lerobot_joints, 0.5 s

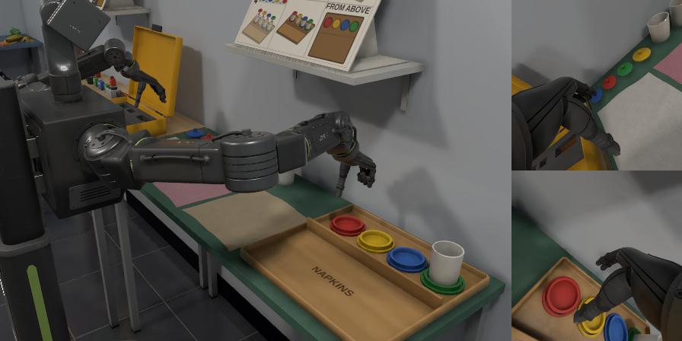R joints 116 67 -119 93 82 -51 31, 584 -374 122, 1 0 -100, 100 0 1, 81, tips 13 -8 104, 20 88 104, 5 87 105, -8 33 56, -18 33 50. L joints 134 98 -112 124 81 -79 27, 415 408 180, 0 -1 -100, -100 0 0, 81, tips 13 10 103, 18 -89 104, 3 -90 105, -11 -90 102, -24 -88 86. Torso joints 608. Base. Camera -225 -1104 645, 53 74 -41, 81 -58 0
{"right_j1.pos": 116.0, "right_j2.pos": 66.6, "right_j3.pos": -119.0, "right_j4.pos": 93.3, "right_j5.pos": 81.6, "right_j6.pos": -51.0, "right_j7.pos": 30.8, "right_grip.pos": 100, "right_thumb_x.pos": 13.3, "right_thumb_y.pos": -8.3, "right_thumb_z.pos": 103.8, "right_index_x.pos": 19.9, "right_index_y.pos": 87.7, "right_index_z.pos": 104.5, "right_middle_x.pos": 5.4, "right_middle_y.pos": 87.3, "right_middle_z.pos": 105.5, "right_ring_x.pos": -8.4, "right_ring_y.pos": 33.5, "right_ring_z.pos": 56.1, "right_little_x.pos": -17.6, "right_little_y.pos": 33.1, "right_little_z.pos": 49.8, "left_j1.pos": 134.1, "left_j2.pos": 98.1, "left_j3.pos": -111.6, "left_j4.pos": 123.7, "left_j5.pos": 81.0, "left_j6.pos": -78.5, "left_j7.pos": 26.7, "left_grip.pos": 100, "left_thumb_x.pos": 12.6, "left_thumb_y.pos": 10.4, "left_thumb_z.pos": 103.3, "left_index_x.pos": 17.7, "left_index_y.pos": -89.1, "left_index_z.pos": 104.2, "left_middle_x.pos": 3.4, "left_middle_y.pos": -89.5, "left_middle_z.pos": 105.2, "left_ring_x.pos": -10.5, "left_ring_y.pos": -90.1, "left_ring_z.pos": 102.1, "left_little_x.pos": -23.7, "left_little_y.pos": -87.9, "left_little_z.pos": 85.7, "t1.pos": 608.1, "forward.pos": 0.0, "left.pos": 0.0, "turn_left.pos": 0.0}

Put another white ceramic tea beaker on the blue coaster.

{"right_j1.pos": 116.0, "right_j2.pos": 66.0, "right_j3.pos": -119.0, "right_j4.pos": 93.8, "right_j5.pos": 81.0, "right_j6.pos": -51.2, "right_j7.pos": 32.2, "right_grip.pos": 100, "right_thumb_x.pos": 13.1, "right_thumb_y.pos": -8.3, "right_thumb_z.pos": 103.8, "right_index_x.pos": 19.9, "right_index_y.pos": 87.8, "right_index_z.pos": 104.4, "right_middle_x.pos": 5.3, "right_middle_y.pos": 87.0, "right_middle_z.pos": 105.3, "right_ring_x.pos": -8.4, "right_ring_y.pos": 33.4, "right_ring_z.pos": 56.0, "right_little_x.pos": -17.3, "right_little_y.pos": 33.1, "right_little_z.pos": 49.9, "left_j1.pos": 134.1, "left_j2.pos": 98.3, "left_j3.pos": -111.6, "left_j4.pos": 123.5, "left_j5.pos": 81.0, "left_j6.pos": -78.4, "left_j7.pos": 26.3, "left_grip.pos": 100, "left_thumb_x.pos": 12.6, "left_thumb_y.pos": 10.4, "left_thumb_z.pos": 103.3, "left_index_x.pos": 17.7, "left_index_y.pos": -89.1, "left_index_z.pos": 104.2, "left_middle_x.pos": 3.4, "left_middle_y.pos": -89.6, "left_middle_z.pos": 105.2, "left_ring_x.pos": -10.5, "left_ring_y.pos": -90.1, "left_ring_z.pos": 102.1, "left_little_x.pos": -23.7, "left_little_y.pos": -87.9, "left_little_z.pos": 85.7, "t1.pos": 608.2, "forward.pos": 0.0, "left.pos": 12.3, "turn_left.pos": 0.0}
